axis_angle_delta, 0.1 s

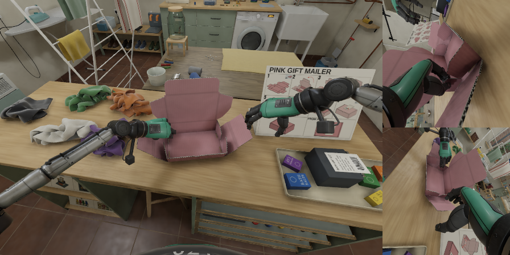R 451 -240 175, 13 -4 -99, 40 92 2, 77, tips 15 1 124, 21 90 125, 4 95 125, -13 94 122, -28 94 107. L 528 102 50, 55 -10 -83, -3 99 -15, 0, tips 15 -41 123, 22 -53 125, 7 -53 124, -10 -43 56, -22 -42 51. Base. Head 0 46. Camera 91 0 572, 68 0 -73, 0 -100 0

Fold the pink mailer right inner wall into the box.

right position: 2.2 -1.3 0.0; rotation: 0.30 -0.30 0.90 3.3; gripper: 5.7; thumb: 0.0 1.2 0.0; index: 0.0 -1.3 0.0; middle: 0.0 -1.2 0.0; ring: 0.0 -1.2 0.0; little: 0.0 -1.1 0.2
left position: 0.0 0.0 -0.4; rotation: 0.17 0.98 -0.02 0.6; thumb: 1.0 -3.6 -2.2; index: -0.3 1.9 -1.0; middle: -0.2 1.8 -1.1; ring: 0.0 0.0 0.0; little: 0.0 0.0 0.0
base: 0.0 0.0 0.0
head: 0.1 0.0
